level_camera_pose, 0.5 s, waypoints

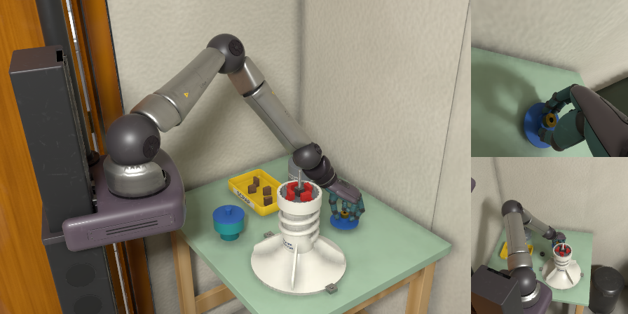R 277 908 1267, 0 100 -1, 100 0 -7, 23, tips 15 26 124, 24 63 125, 6 64 125, -10 40 59, -21 40 53. Base. Camera 1577, -2 48 87, 100 4 0
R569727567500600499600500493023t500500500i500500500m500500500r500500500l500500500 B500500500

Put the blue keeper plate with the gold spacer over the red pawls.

R564694562500600499600500494008t502518495i498492497m500492497r499502498l500501497
